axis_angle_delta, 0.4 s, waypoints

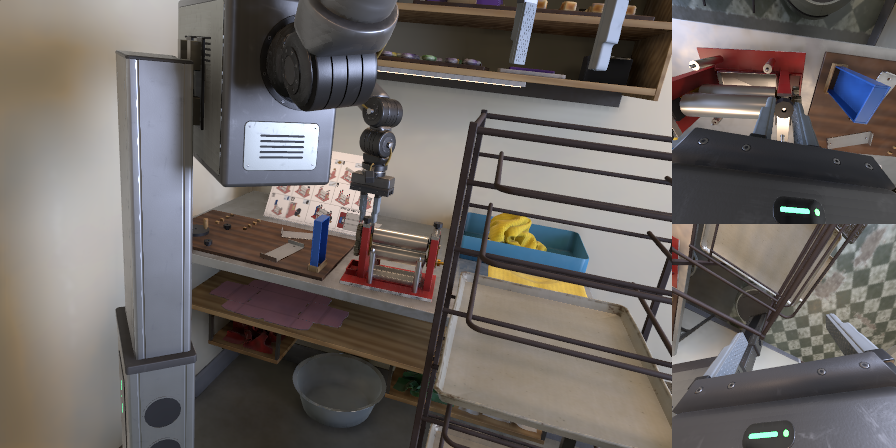R 300 -414 1451, 0 0 -100, 0 -100 0, 110. L 481 243 1015, 0 0 -100, -61 79 0, 24. Base. Camera -225 -862 1423, 46 83 -32, 89 -45 10

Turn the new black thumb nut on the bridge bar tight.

right position: 0.0 -0.1 0.0
left position: 0.0 0.0 0.0; rotation: 0.02 -0.05 -1.00 0.5; gripper: 3.9
base: 0.0 0.0 0.0
